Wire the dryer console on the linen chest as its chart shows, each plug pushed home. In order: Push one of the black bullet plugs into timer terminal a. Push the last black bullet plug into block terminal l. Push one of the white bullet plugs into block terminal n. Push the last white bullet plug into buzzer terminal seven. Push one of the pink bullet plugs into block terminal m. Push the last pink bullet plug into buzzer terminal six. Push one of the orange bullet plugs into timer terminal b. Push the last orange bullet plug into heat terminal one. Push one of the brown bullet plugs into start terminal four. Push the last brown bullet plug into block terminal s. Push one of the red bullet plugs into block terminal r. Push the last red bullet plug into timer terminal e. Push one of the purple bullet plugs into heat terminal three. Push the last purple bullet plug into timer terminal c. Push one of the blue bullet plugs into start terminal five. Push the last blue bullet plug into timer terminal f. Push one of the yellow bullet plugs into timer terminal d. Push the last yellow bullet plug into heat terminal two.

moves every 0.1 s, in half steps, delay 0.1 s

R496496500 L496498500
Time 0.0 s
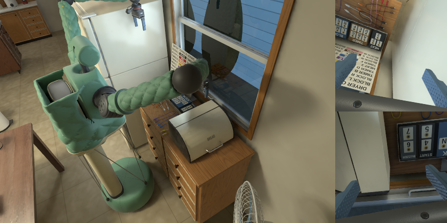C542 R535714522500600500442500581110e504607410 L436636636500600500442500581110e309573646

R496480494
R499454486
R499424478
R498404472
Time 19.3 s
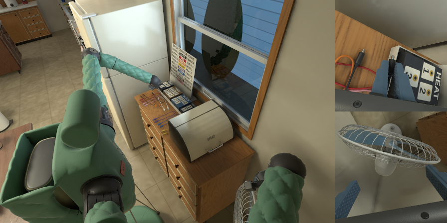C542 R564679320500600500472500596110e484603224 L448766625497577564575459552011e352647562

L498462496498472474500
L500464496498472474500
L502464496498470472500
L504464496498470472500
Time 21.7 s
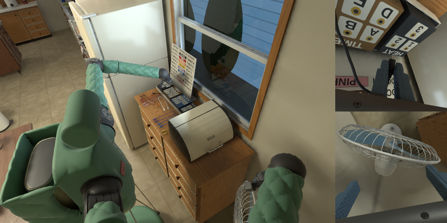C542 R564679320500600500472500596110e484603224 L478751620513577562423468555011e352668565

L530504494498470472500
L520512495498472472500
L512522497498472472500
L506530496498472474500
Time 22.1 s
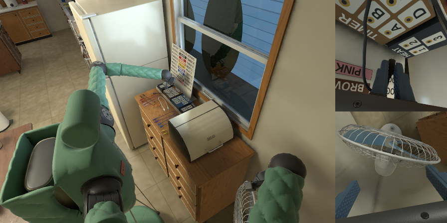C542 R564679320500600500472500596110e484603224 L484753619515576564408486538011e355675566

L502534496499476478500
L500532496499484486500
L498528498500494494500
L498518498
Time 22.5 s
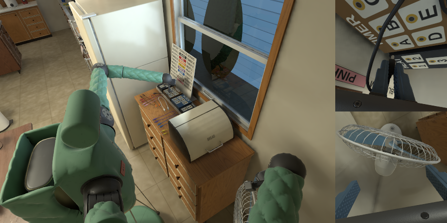C542 R564679320500600500472500596110e483603224 L485760619516574565402501522011e357679567

L498508498
hold
hold
hold
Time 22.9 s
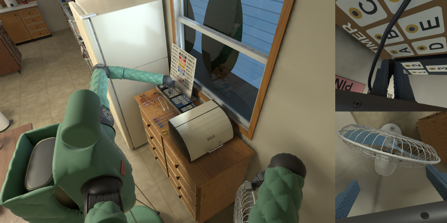C542 R564679320500600500472500596110e483603224 L485764619516574565402502522011e358681567

L498500496
L498504496
L498506496502500500500
L498506498
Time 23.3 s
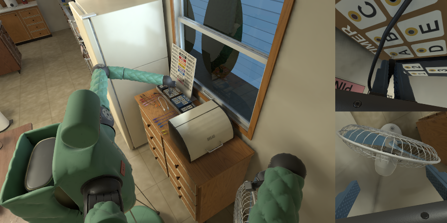C542 R564679320500600500472500596110e483603224 L485765619516574565402502522011e358681567

L498506498
L498508498
L498510498
L498514498
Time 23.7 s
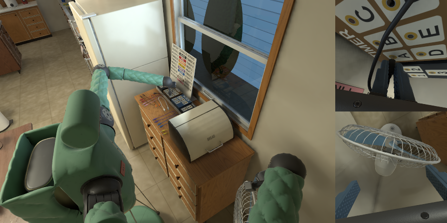C542 R564679320500600500472500596110e484603224 L485766619516573566402501522011e358682567

L498516498498500500500
L498520498
hold
hold
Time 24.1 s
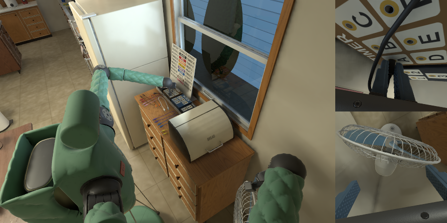C542 R564679320500600500472500596110e484603224 L485768619516573567402502522011e359683567

L498502498
L498496498
hold
L498494496
hold
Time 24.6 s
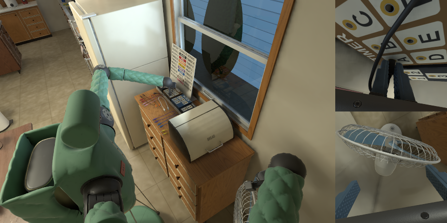C542 R564679320500600500472500596110e484603224 L485768619516574566402502522011e359683567

hold
L498494496500500500513
hold
hold
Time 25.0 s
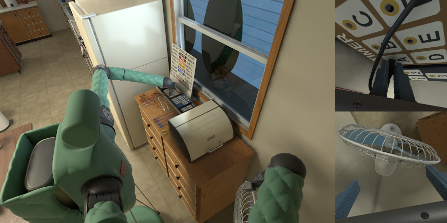C542 R564679320500600500472500596110e483603224 L485768619516574566402501522017e359683567

hold
hold
hold
L495478486
L492460473500502500500
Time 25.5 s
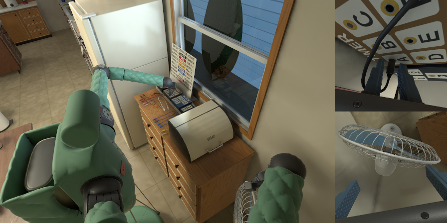C542 R564679320500600500472500596110e483603224 L485767619516574566402501522024e359682567

L490448471498510508500
L490452473493520516500
L489452479491526521500
L489454483488530525500
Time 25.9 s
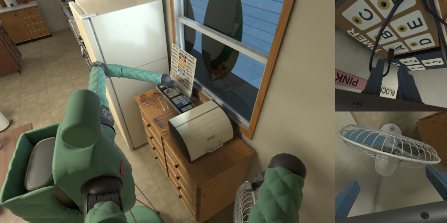C542 R564679320500600500472500596110e483603224 L483758613516577562405495531024e356676566

L489458489488530525500
L484458493490530525500
L476460498490530525500
L470464500488528525500
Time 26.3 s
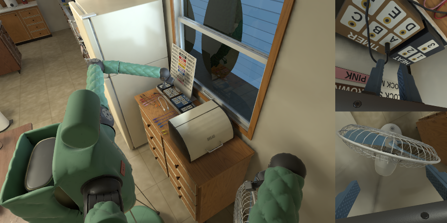C542 R564679320500600500472500596110e484603224 L481751612514583554414483549024e353669565

L464472504488530525500
L460480503490530525500
L458486505490530525500
L456488505488528525500
